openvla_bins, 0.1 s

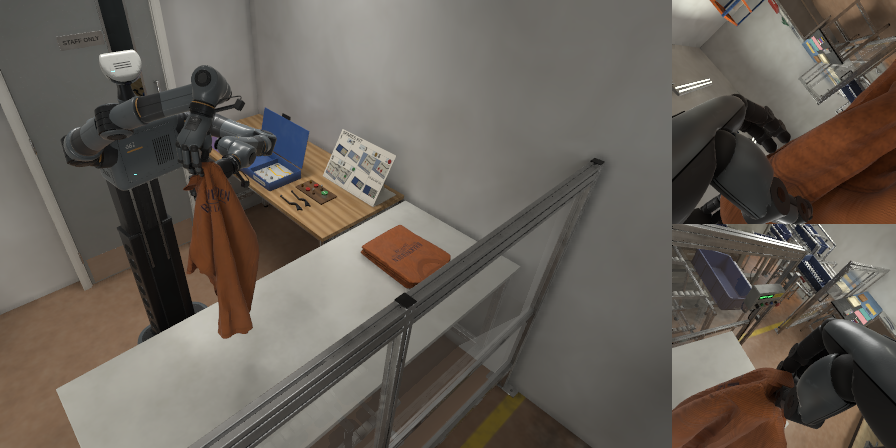R -354 -146 1165, -4 80 60, -36 55 -75, 0, tips 17 44 121, 24 58 125, 6 55 125, -13 49 121. L -358 -85 1277, 24 60 -77, 97 -12 20, 63, tips 17 -7 124, 27 -86 125, 6 -87 125, -16 -87 121. Base. Camera 2195, 2 -80 -60

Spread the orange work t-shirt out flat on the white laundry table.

128 128 128 128 128 128 0 128 128 128 128 128 128 128 128 128 128 128 128 128 128 128 128 128 128 110 128 125 128 128 131 128 128 131 128 128 131 128 128 128 128
